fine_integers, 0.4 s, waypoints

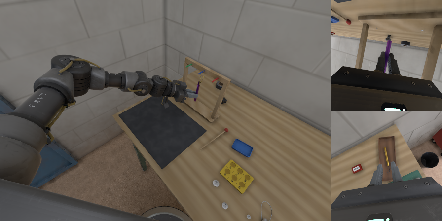R 179 -897 168, 35 -47 -81, -80 -60 0, 24. L 676 -19 112, 39 -82 -43, 90 43 0, 11. Camera 127 16 597, 64 13 -75, 20 -98 0
17852,-89720,16834,24662,-12240,7939,2369,67609,-1887,11188,11136,17669,-7077,1069

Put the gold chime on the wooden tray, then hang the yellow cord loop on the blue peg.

17794,-89774,16861,24740,-12311,7872,2369,67399,-2265,11071,11168,17614,-7149,0
